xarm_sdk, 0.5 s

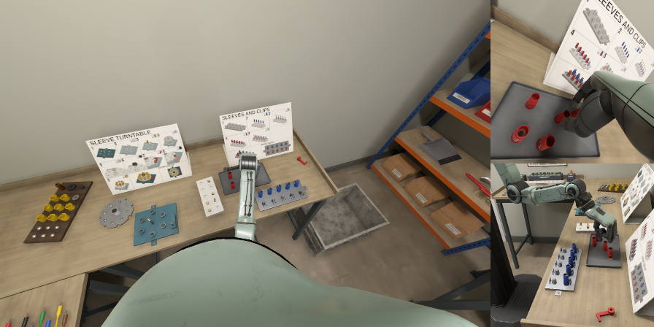R 664 -195 68, 3 -1 -100, 94 -33 3, 14, tips 19 33 148, 20 80 150, 8 53 90, -13 48 80. Base. Head -17 52. Camera 102 -22 884, 59 -18 -79, -29 -96 0
arm.set_servo_cartesian([663.9, -194.6, 68.1, 178.1, 0.0, 70.5])
arm.set_gripper_position(103)
arm.move_thumb(19.4, 33.1, 148.3)
arm.move_index(20.5, 79.6, 149.8)
arm.move_middle(8.0, 52.8, 89.8)
arm.move_ring(-13.4, 48.3, 79.6)
base.move(0.0, 0.0, 0.0)
head.move(-17.1, 52.0)

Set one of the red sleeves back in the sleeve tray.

arm.set_servo_cartesian([664.5, -193.8, 47.1, 178.0, 0.0, 70.5])
arm.set_gripper_position(106)
arm.move_thumb(19.5, 32.9, 148.3)
arm.move_index(19.7, 80.1, 149.7)
arm.move_ring(-13.3, 48.0, 80.2)
base.move(0.1, 0.0, 0.0)
